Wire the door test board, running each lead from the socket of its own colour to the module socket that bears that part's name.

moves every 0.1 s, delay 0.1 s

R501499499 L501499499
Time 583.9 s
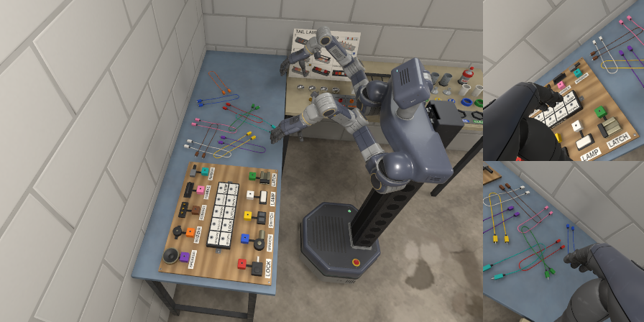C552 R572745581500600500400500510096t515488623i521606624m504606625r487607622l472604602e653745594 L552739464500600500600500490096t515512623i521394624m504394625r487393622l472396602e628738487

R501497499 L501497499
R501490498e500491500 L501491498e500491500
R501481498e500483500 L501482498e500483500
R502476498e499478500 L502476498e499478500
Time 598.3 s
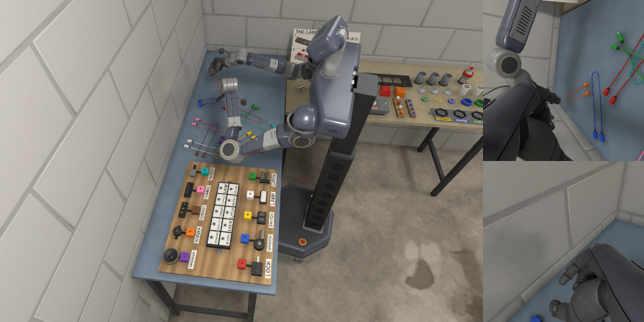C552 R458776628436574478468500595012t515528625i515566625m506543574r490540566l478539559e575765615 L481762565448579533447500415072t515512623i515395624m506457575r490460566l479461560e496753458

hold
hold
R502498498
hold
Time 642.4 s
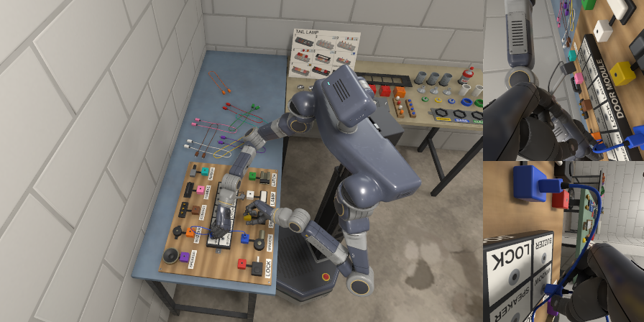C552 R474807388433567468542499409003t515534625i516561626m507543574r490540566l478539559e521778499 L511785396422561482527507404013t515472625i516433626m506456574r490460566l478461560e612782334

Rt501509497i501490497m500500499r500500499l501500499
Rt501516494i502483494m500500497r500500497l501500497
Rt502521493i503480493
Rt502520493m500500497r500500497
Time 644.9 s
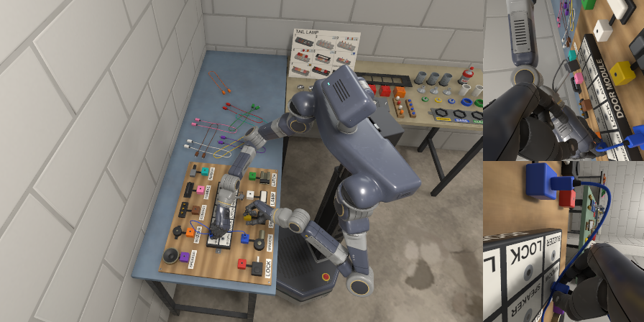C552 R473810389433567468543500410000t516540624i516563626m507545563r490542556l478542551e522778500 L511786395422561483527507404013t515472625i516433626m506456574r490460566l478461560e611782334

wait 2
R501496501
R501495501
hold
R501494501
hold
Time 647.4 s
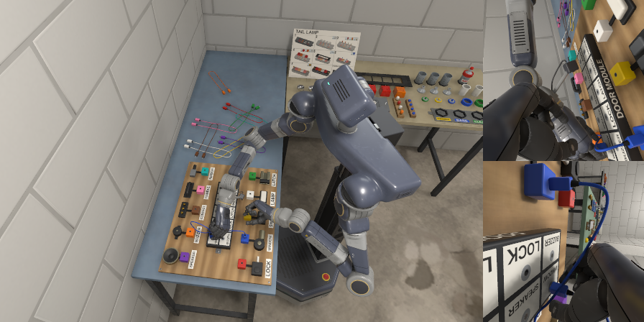C552 R473809389433567469543500410013t515527624i515567625m506543573r490540566l479539559e522778500 L511786396422561482527507404013t515472625i516433626m506456574r490460566l478461560e612782334

Rt501519495i502482495m500500497r500500497l501501498
Rt502524492i503478492l501501497
Rt502516495i503482494m500500497r500500497
Rt501507498i502490497m500500497r500500497l501500498
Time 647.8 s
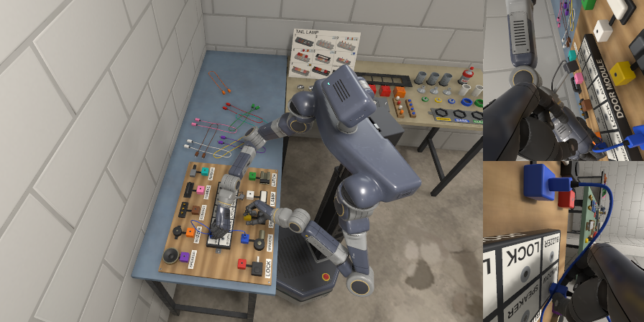C552 R473809389433567469543500410000t516537622i516561624m507543571r490540563l479540557e522778499 L511785395422561482527507404013t515472625i516433626m506456574r490460566l478461560e612782334

R500497502t500498501i500498500m500500497r500500497l500500498 L501499500499500500500
R501490502t499494502i499502501m500500497r500500497l500500498 L502497496495501499500
R504481504499500501500m500501499r500501499l500501499 L503495491490502498500
R510472508t499497501i500499500m500501501r500501501l500500501 L503492485483503497500
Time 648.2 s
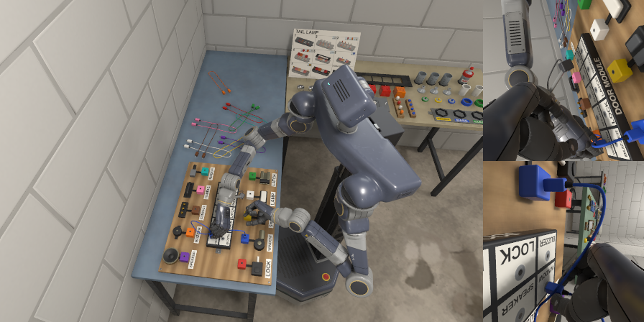C552 R473807389433567468543500410004t516534624i515563625m507543567r490540560l479540554e521778500 L511785394423560480526501403013t515472625i516433626m506456574r490460566l478461560e610782334

R518467513t500494500i500503500m500500503r500500503l500499502 L504490481477505496500
R526467520t500495500m500500502l500500502 L505489478475505495500
R523477518m500500502l500500502 L504491483481503496500
Rm500500502r500500502l500500502 L502496493
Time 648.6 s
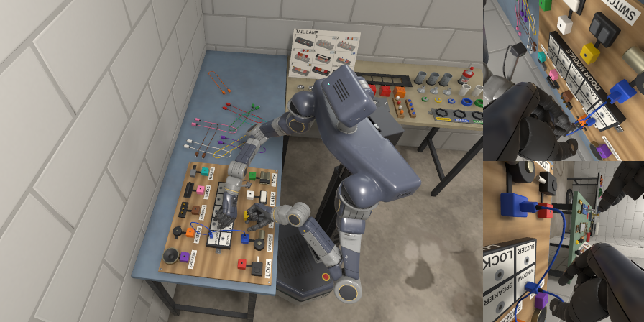C552 R481793396433566468543500410012t515528624i515566625m507544570r491540562l479540556e524778505 L513780385425556466518468407013t515472625i516433626m506456574r490460566l478461560e598779328

R502499502 L501500499498500500500
Rm499500502r500500502l500500502
Rm499500502r500500502 L501500500
R501499500m500500502
Rm500500502
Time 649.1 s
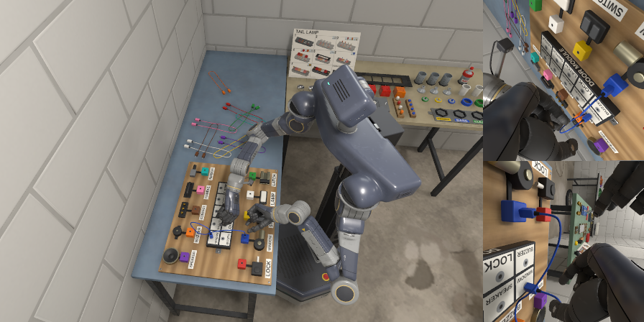C552 R483792397433567468543500410013t515527624i515567625m506543572r491540565l478540559e526778506 L513780383425555464518465408013t515472625i516433626m506456574r490460566l478461560e594777326

R503499502l501499501 L501499500499500500500
R506498504 L501498498497501499500
R513492511501500499500 L503496493491502498500
R525481524 L504493486482504497500
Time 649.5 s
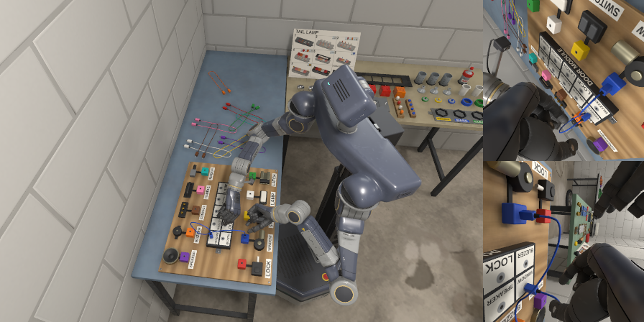C552 R484791398433567468543500410013t515527624i515567625m506543574r491540566l479539560e527778507 L513780382425555463516461409013t515472625i516433626m506456574r490460566l478461560e593777325

R528475535500501499500 L506495489477508497500
R518477540500504496500 L507502503478512499500
R501486542500508492500 L507510520482516500500
R482498544500512488500 L506518536486520501500
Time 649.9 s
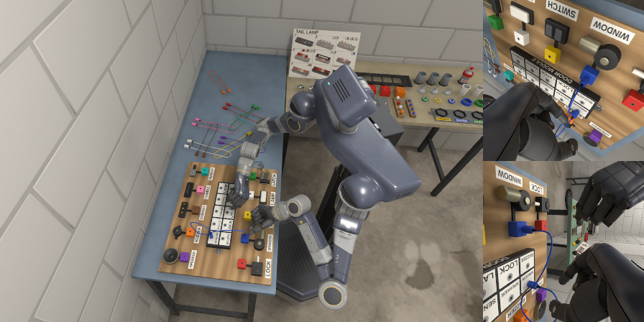C552 R493782413435570471539498408013t515527624i515567625m506543574r491540566l479539560e535778516 L515779381420544458503434425013t515472625i516433626m506456574r490460566l478461560e581768320

R469507546500514485500 L503520546491520501500
R463510547500515483500 L496514549498515499500
R462510547500516483500 L487504549505507497500
R465510547501516482500 L478494548512499495500
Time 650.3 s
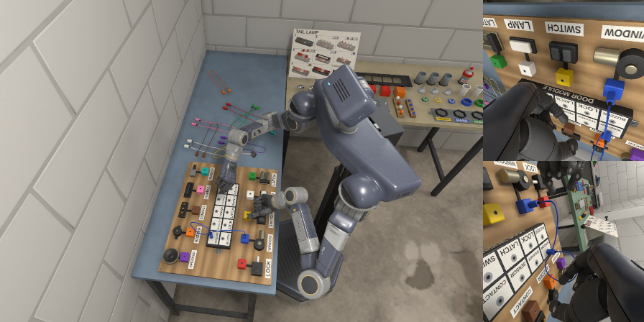C552 R479786434448584483517491402013t515527624i515567625m506543574r491540566l479539560e540775524 L514786401412541476485427433013t515472625i516433626m506456574r490460566l478461560e566768326

R469509546502516480500e489483511 L473487547517494493500
R473506544503516478500e483479511 L470484547520491492500
R475504544503516478500e482479508 L469483546521491492500
R476504546502515479500e484480507 L468482546520491493500
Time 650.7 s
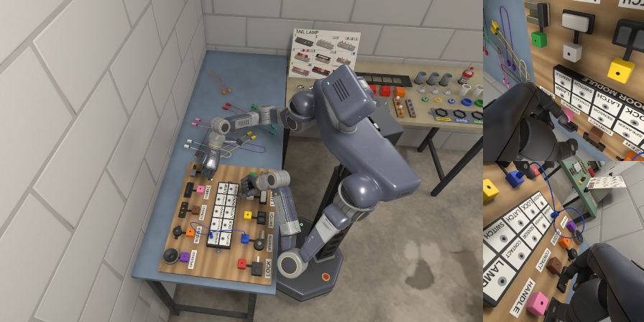C552 R467790455475597496490493401013t515527624i515567625m506543574r491540566l479539560e536768529 L501781423420556479486448416013t515472625i516433626m506456574r490460566l478461560e551771345

R477505549501514481500e487482506 L468482545520490493500
R476505552499513484500e490485504 L468483545521490492500
R475504554497513487500e490486503 L468483544520490493500
R475505556496513489500e488485502 L470484542519491493500
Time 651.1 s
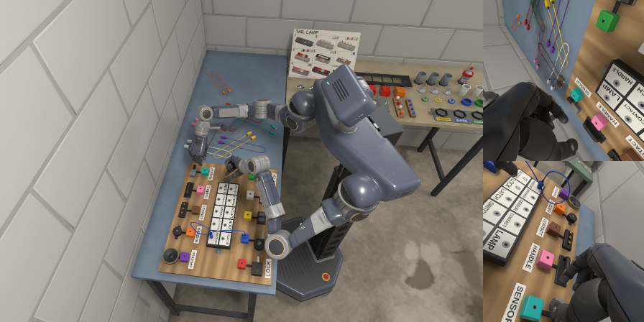C552 R456792478502600497468498405013t515527624i515567625m506543574r491540566l479539560e531760531 L487775444431571487495477403013t515472625i516433626m506456574r490460566l478461560e540768360

R475505556496512489500e483483499 L475486535517492494500
R476505553496511490500e477480495 L482489524513494497500
R480504545497509491500 L489493513508496499500
R487503532498507494500 L496496504
